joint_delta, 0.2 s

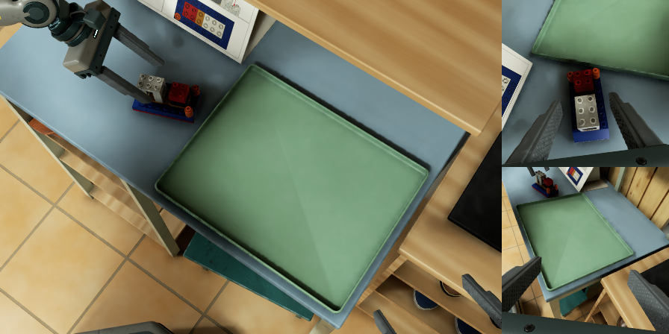R joints 27 66 5 119 -76 83 -20, 529 -355 244, 41 64 -65, 84 -54 0, 128. L joints 95 63 -103 105 -70 48 -35, 626 263 91, 23 -56 -80, -92 -38 0, 70. Torso joints 668. Camera 293 -239 1140, 27 22 -94, 59 -81 -2

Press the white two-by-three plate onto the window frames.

R501500500501500500501500 L521525519504533530483500
